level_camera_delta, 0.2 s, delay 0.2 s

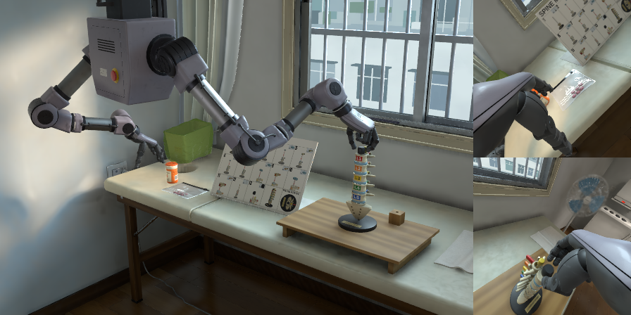R 401 530 1776, 7 98 20, 95 0 -32, 31, tips 15 23 124, 23 70 125, 5 69 125, -12 42 59, -27 39 54. L -369 721 2219, 0 100 0, -80 0 -61, 96, tips 15 12 123, 26 -105 124, 5 -106 125, -16 -106 122, -40 -102 103. Base. Camera 866, 0 30 95, 100 1 0

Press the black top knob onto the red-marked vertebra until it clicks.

R499487498500500500502t500499500i500501500m500501500r500499506l500498505
